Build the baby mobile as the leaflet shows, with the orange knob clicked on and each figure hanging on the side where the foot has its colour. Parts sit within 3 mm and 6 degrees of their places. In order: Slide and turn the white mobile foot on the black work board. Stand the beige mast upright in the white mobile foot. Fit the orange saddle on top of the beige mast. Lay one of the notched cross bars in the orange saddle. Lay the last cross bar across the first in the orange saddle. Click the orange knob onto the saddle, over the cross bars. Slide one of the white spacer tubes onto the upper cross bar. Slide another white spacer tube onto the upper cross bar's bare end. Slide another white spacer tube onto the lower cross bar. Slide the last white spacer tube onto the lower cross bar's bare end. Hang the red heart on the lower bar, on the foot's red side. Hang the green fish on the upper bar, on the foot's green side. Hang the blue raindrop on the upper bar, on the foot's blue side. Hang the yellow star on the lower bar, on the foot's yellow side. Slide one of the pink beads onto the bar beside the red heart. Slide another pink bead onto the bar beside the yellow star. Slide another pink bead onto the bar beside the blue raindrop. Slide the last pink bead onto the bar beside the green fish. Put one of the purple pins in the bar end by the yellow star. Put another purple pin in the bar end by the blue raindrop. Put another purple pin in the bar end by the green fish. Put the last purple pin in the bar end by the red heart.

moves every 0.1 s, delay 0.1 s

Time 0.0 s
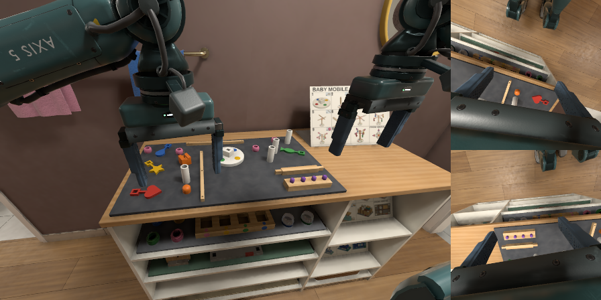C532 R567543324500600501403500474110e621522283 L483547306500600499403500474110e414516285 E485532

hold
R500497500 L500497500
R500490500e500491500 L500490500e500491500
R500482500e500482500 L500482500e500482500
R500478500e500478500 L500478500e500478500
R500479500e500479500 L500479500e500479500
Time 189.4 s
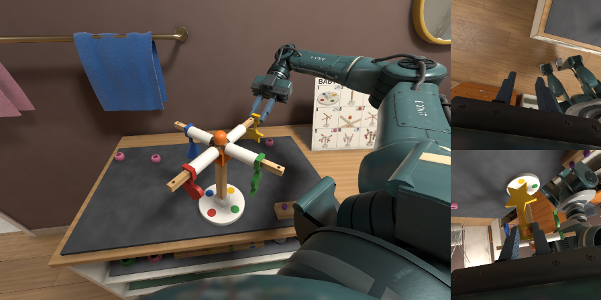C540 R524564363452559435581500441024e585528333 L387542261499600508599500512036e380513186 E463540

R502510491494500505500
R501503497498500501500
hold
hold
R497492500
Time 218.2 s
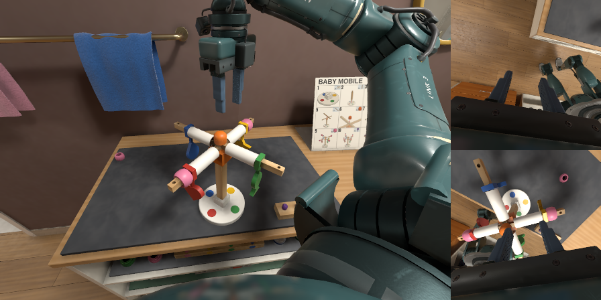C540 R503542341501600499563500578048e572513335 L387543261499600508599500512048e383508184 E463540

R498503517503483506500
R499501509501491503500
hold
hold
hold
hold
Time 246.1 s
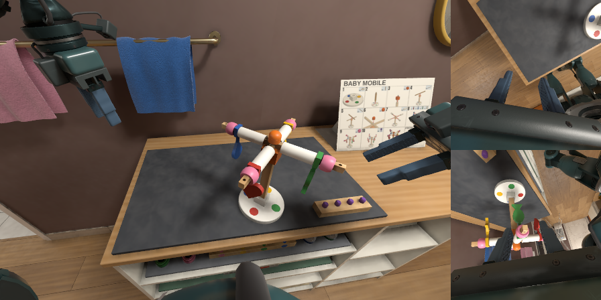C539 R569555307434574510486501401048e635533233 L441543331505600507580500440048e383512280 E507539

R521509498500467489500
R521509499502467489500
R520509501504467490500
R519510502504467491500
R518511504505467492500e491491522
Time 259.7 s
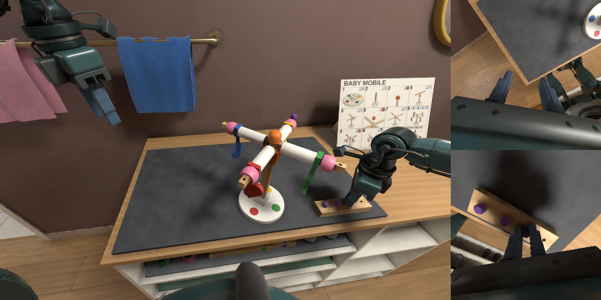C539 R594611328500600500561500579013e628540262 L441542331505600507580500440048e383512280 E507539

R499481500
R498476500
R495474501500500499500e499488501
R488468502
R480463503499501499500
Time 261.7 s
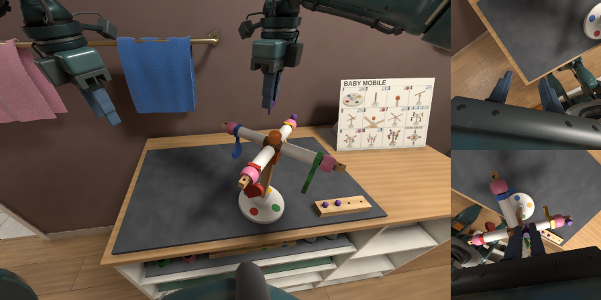C539 R523541346502600499560500580013e576504294 L441543331505600507580500440048e383512280 E507539

R449514512501498502500
R460515509501498501500
R472513507501498501500
R487508504
R497503501
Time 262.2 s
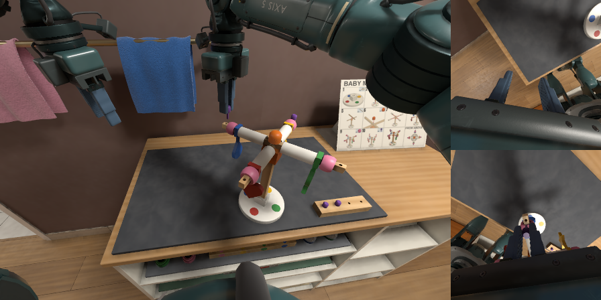C539 R501548351500600499557500582013e553509299 L441543331505600507580500440048e383512280 E507539

hold
hold
R500506501501501500500
R500511501
R500509501500501500500
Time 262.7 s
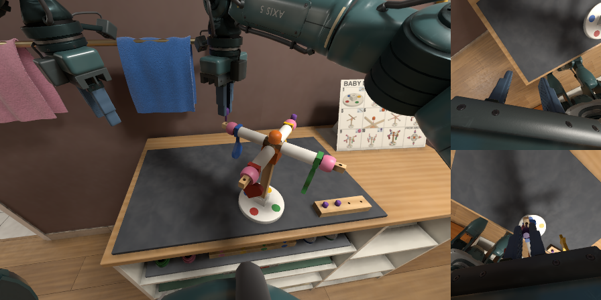C539 R501550351500600501558499581013e553510299 L441543331505600507580500440048e383512280 E507539

R500504501
R500502500
R500501499
R501501499
hold
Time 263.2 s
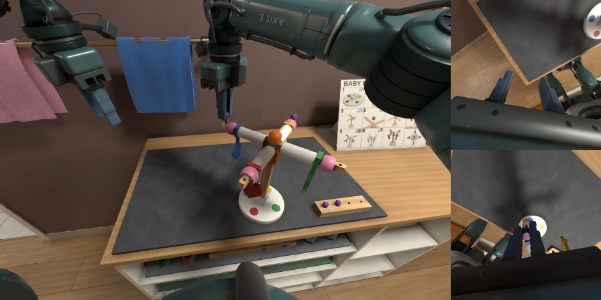C539 R501552351500600501558500581013e554511300 L440543331505600507580500440048e383512280 E507539

R501501501
hold
R500501500
hold
hold
hold
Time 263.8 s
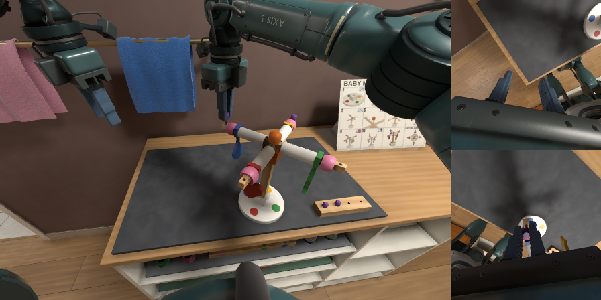C539 R501552351500600501558500581013e554511300 L441543331505600507580500440048e383512280 E507539

R499504500
R499508499
R500509499
R500507500
R500504500500499500500
R500501500500499500517
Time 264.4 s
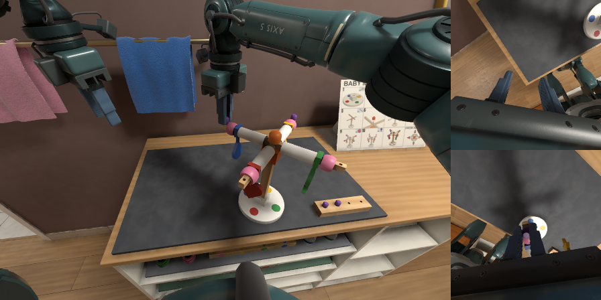C539 R501556351500600501559500581013e555512300 L441543331505600507580500440048e383512280 E507539

hold
hold
hold
hold
hold
R500488500
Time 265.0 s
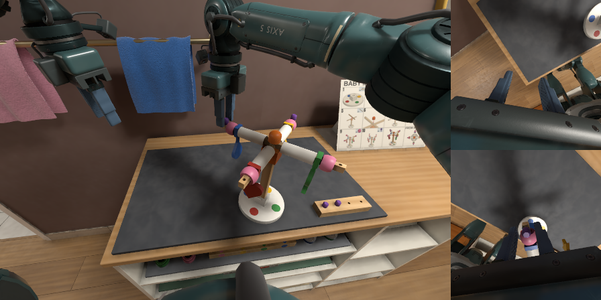C539 R501556351500600501558500582030e555512300 L441543331505600507580500440048e383512280 E507539

R501478499
R506477497
R513482496500499500500
R526486493500498500500
R537488489500497500500
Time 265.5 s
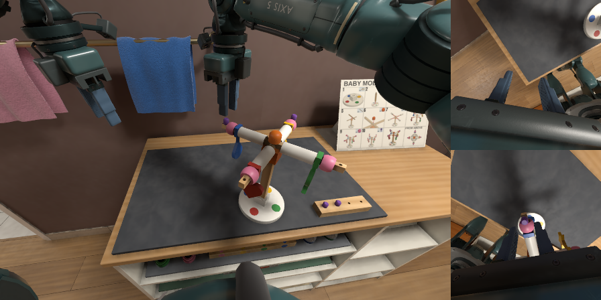C539 R504547350500600501557500582030e557508299 L441543331505600507580500440048e383512280 E507539

R548490485500496500500
R555493483500496500500e556494485
R557500482499496500500e556498482
R558507482499495500500
R556516483499495500500
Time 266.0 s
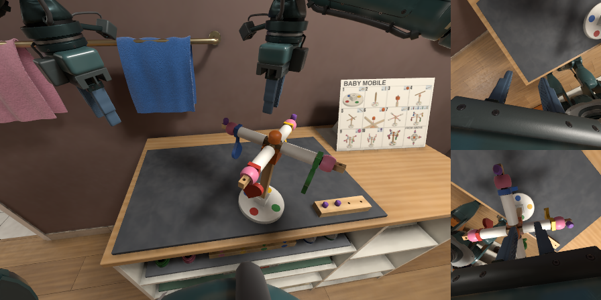C539 R530543342500600501552499586030e584505292 L441543331505600507580500440048e383512280 E507539

R553524484499496500500
R550532485499497499500
R546537486500497499500
R542541487500497500500
R539544488499497500500e529522476
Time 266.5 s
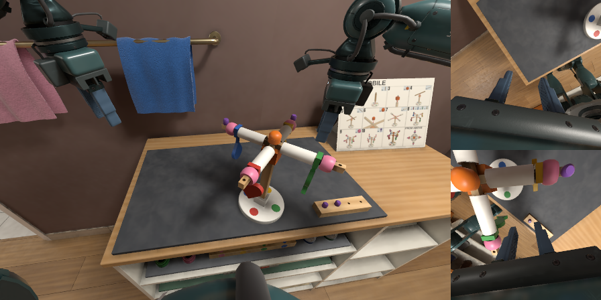C539 R559558333500600501545499589030e610516280 L440543331505600507580500440048e383512280 E507539

R536548489499497500500e525522477
R533549490500497500500e522523478
R530549491500498500500e518522480
R527547492500498500500e514520483
R521539494
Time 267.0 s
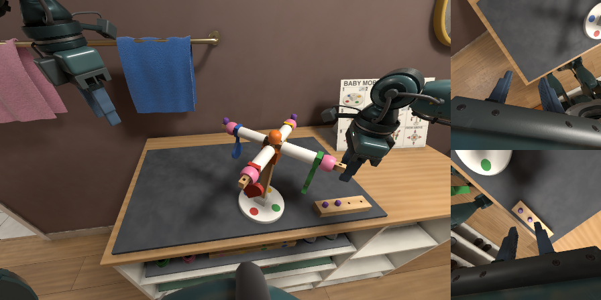C539 R578583327500600500540500592030e624528267 L440542331505600507580500440048e383512280 E507539

R514528496500499500500
R507514498
hold
hold
hold
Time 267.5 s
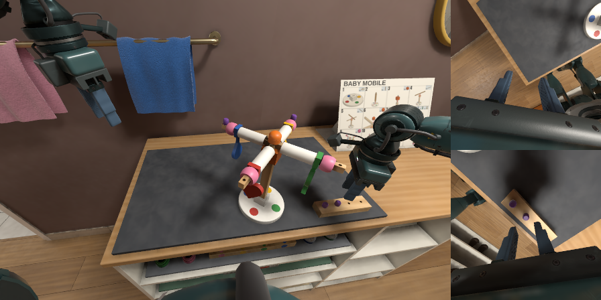C539 R585597325500600500538500592030e627533263 L441543331505600507580500440048e383512280 E507539

R499509501
R499520501500500499500
R500525500
R500524500
R500521500
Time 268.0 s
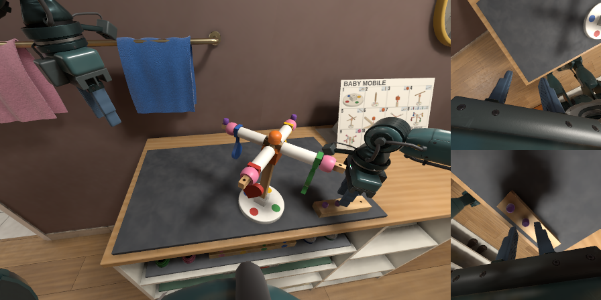C539 R585605325501600500538500592030e627536264 L440543331505600507580500440048e383512280 E507539

R500517500
R500510500
hold
hold
R500500500501500500470
hold
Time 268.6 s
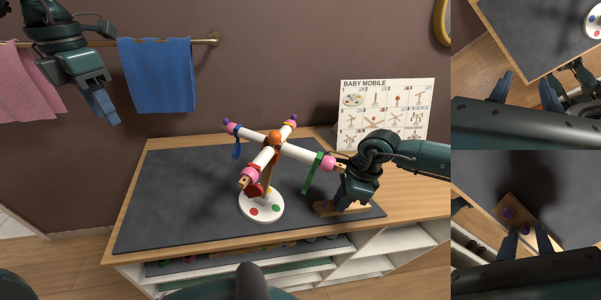C539 R585611325501600500538500592030e626539265 L441543331505600507580500440048e383512280 E507539

R500500500500500500500
hold
hold
hold
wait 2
R500490500
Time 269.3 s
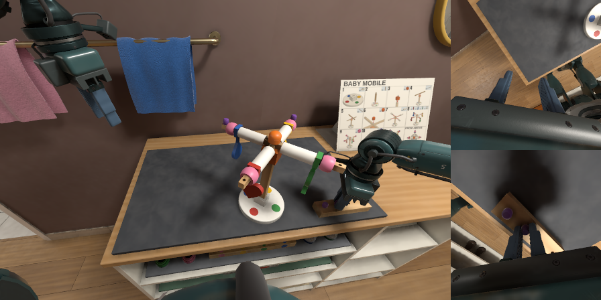C539 R585611325501600501538499592014e626539265 L441543331505600507580500440048e383512280 E507539

R500479500
R500474500e501489497
R500470499e500488498
R499460499500502500500e500485497
R497450499500503500500
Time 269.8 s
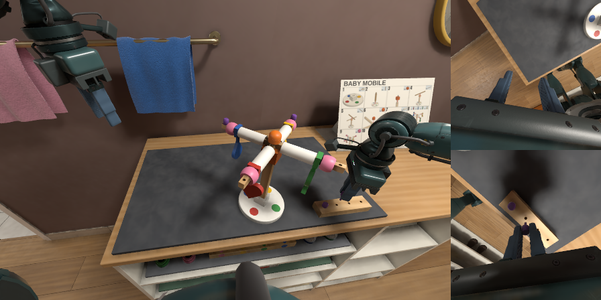C539 R585598325501600501539499592014e627534264 L440543331505600507580500440048e383512280 E507539

R495444497499503500500
R492442496499503500500
R487442494500503500500
R483444491500504500500e491476505
R477452488499505500500e489475506
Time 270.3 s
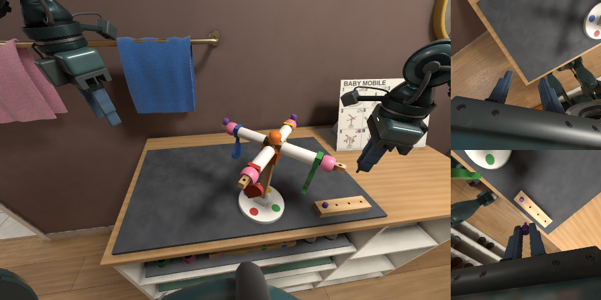C539 R581569323500600501544499590014e625524263 L441543331505600507580500440048e383512280 E507539

R472460486499506500500
R466471483500506500500
R463481481500506500500
R467490483499506500500
R474496487499505500500
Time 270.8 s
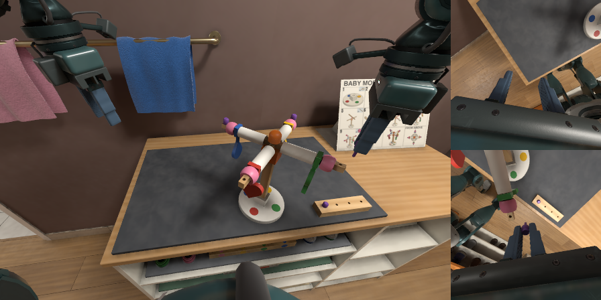C539 R562549314501600501554499584014e619513267 L441542331505600507580500440048e383512280 E507539

R485499493
R496500498500501501500
hold
hold
R499504500
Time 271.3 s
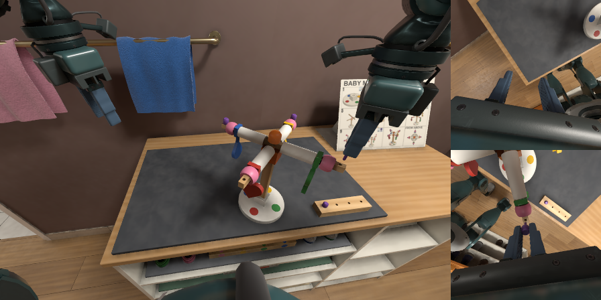C539 R557548311500600500558500582014e617511269 L441542331505600507580500440048e383512280 E507539

R499508500
R500508501501501499500
R500506501
R500504499500500500500
R501502499
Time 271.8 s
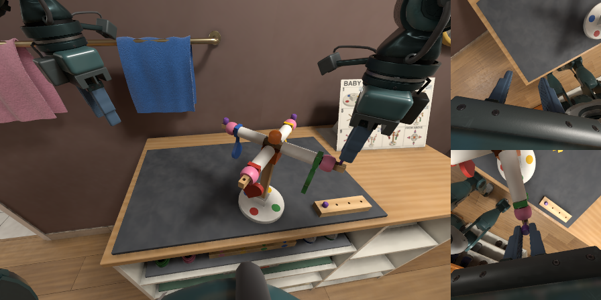C539 R557551312501600501558499581014e617512270 L441542331505600507580500440048e383512280 E507539

R501501501
hold
R499501501
R498501500
R499501499
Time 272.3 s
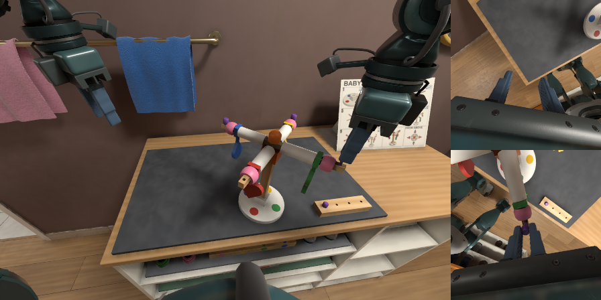C539 R557552312501600501558499581014e617512270 L440542331505600507580500440048e383512280 E507539

R500501499
hold
hold
hold
R501504500
R501508500
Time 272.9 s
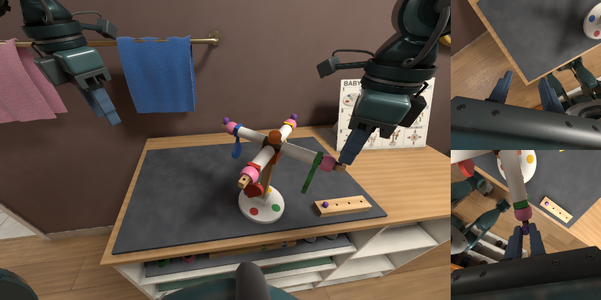C539 R557552311501600501558499581014e617512270 L441542331505600507580500440048e383512280 E507539

R500509500
R500507500
R500504500
R500501500500500500517
hold
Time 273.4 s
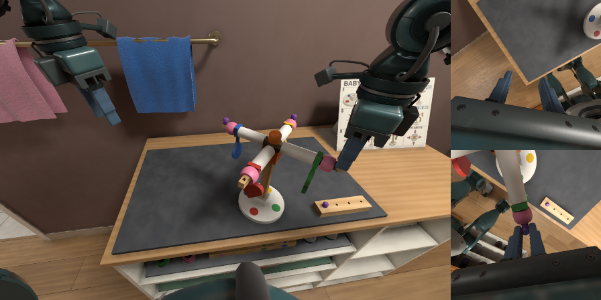C539 R557556312500600501558499581014e618514270 L441542331505600507580500440048e383512280 E507539

hold
hold
hold
hold
R500489500e498492498
R500477500
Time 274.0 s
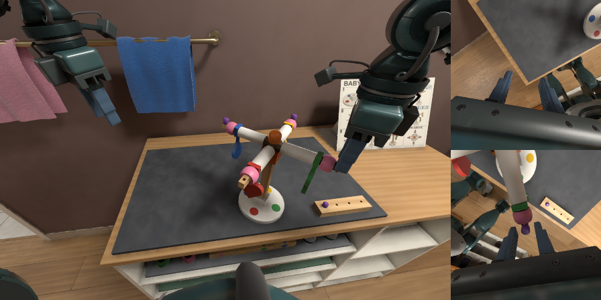C539 R557555311500600501558499581031e618514270 L441542331505600507580500440048e383512280 E507539

R503475501
R507479503499500500500
R512485509499501499500
R516492514500504499500
R518501518500507500500
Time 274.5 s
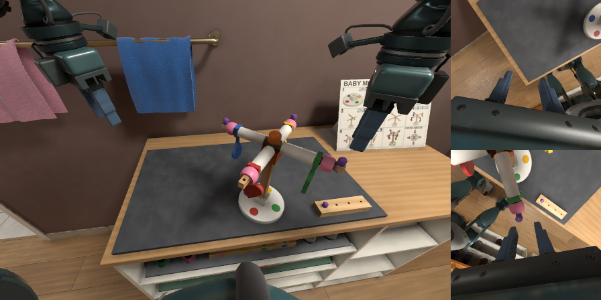C539 R561544314501600500559499581031e617510269 L440543331505600507580500440048e383512280 E507539

R518510520500510500500
R517521520500511500500
R515530518501510501500
R513540515501509501500e507515499
R510548511501508500500e507516499
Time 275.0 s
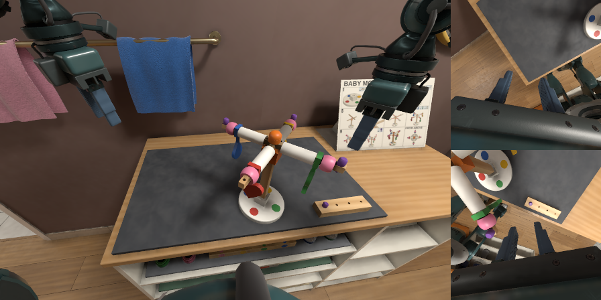C539 R569553323500600500572500570031e619515269 L441543331505600507580500440048e383512280 E507539

R508554506501506500500e508521499
R506558501500504500500e508521498
R503556498500503500500
R501552496
R501542496
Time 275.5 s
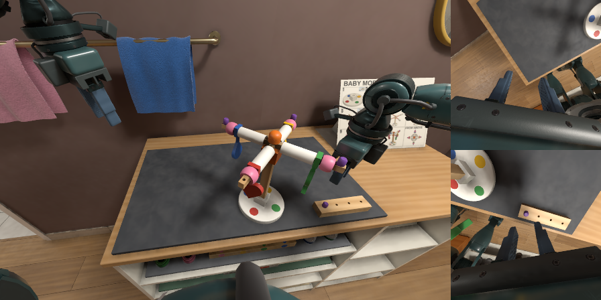C539 R573586326500600500579500562031e622525269 L440543331505600507580500440048e383512280 E507539

R501529497
R500515498
hold
hold
hold
R500510501500501500500
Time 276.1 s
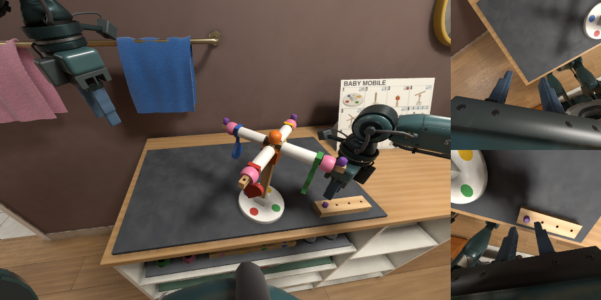C539 R574596325500600500579499562031e623531269 L441543331505600507580500440048e383512280 E507539

R501520501
R501524500
R500524500
R500522500
R500517500
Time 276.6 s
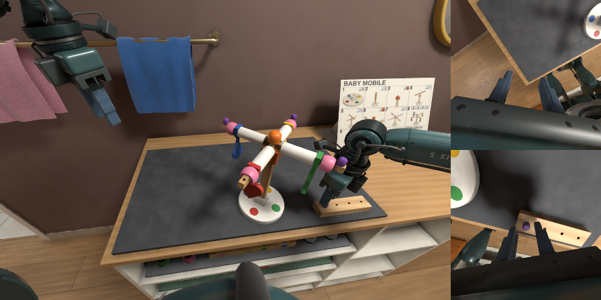C539 R574606325500600500579499561031e623535271 L441543331505600507580500440048e383512280 E507539

R500509501
hold
hold
hold
R500500499500500500470
hold
